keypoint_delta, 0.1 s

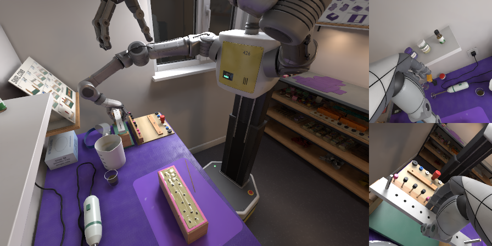R -393 560 841, -1 100 -1, 89 1 45, 29, tips 15 28 134, 24 73 135, 6 73 135, -11 72 132. L -150 81 492, 0 100 0, 74 0 67, 104, tips 9 10 133, 25 -112 135, 6 -113 135, -11 -113 131. Base. Camera 687, -1 58 82, 100 1 0

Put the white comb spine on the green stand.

R500502500511500506485501493t501526492i499485496m500492498r500496499 L500500501500500500500499500 B500500500
